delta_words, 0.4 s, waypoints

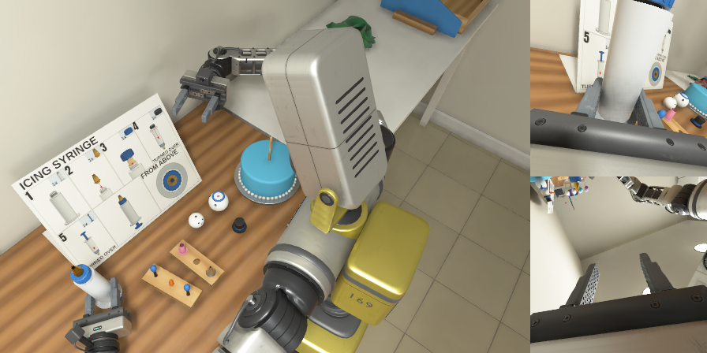R -127 688 703, -26 -5 -96, 97 0 -26, 60. L -316 956 393, -23 5 97, 95 -20 24, 44. Base. Camera 1915, 5 79 61, 100 -6 0

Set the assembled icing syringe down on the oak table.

R right 0 tipaway 0 L left 9 down 34 near 2 tipnear 3 ccw 1 tipleft 11 close 10 B500500500
